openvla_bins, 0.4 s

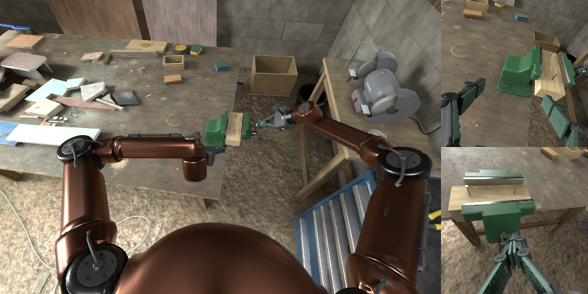R 190 -112 966, -60 9 79, 16 -96 23, 0. L -53 -19 854, 11 -32 94, 99 12 -7, 115. Camera 860, 0 -53 -85

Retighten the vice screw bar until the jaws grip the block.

130 122 133 128 129 129 1 128 128 128 128 128 128 212
